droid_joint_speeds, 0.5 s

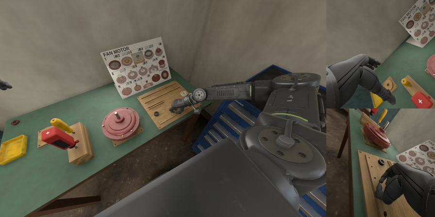R joints 73 78 -107 110 110 -21 -46, 424 -273 13, 5 12 -99, 59 80 12, 0, tips 15 30 90, 16 47 91, 5 37 58, -9 34 52, -18 34 47. L joints 147 61 -129 114 91 -67 49, 502 269 348, 0 0 -100, -100 0 0, 81, tips 13 10 103, 18 -89 104, 3 -90 105, -11 -90 102, -24 -88 86. Torso joints 712. Base. Camera 119 -34 566, 53 -27 -80, -46 -89 0

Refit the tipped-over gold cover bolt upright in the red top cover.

[-0.16, -0.05, 0.17, -0.27, 0.72, -0.31, -0.17, 1.00, -0.003, 0.000, 0.002, 0.000, 0.000, 0.000, 0.000, 0.000, 0.000, 0.000, 0.000, -0.002, 0.000, 0.000, 0.000, 0.00, 0.00, 0.00, 0.00, 0.00, 0.00, 0.00, 0.00, 0.000, 0.000, 0.000, 0.000, 0.000, 0.000, 0.000, 0.000, 0.000, 0.000, 0.000, 0.000, 0.000, 0.000, 0.000, 0.000, 0.000, 0.000, 0.000]
